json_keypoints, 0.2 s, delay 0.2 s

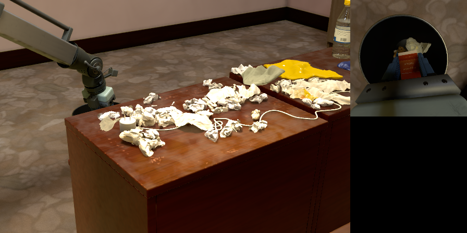R 769 -577 222, 26 -16 -95, -49 -87 1, 48. Camera -736 -714 927, 90 -6 -43, -7 -100 0
{"arm": {"points": [737.2, -557.8, 336.1, 785.5, -546.8, 221.6, 752.2, -606.6, 222.3]}}

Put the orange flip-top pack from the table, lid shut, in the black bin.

{"arm": {"points": [759.8, -559.5, 264.9, 804.3, -540.1, 150.1, 772.9, -599.6, 147.6]}}
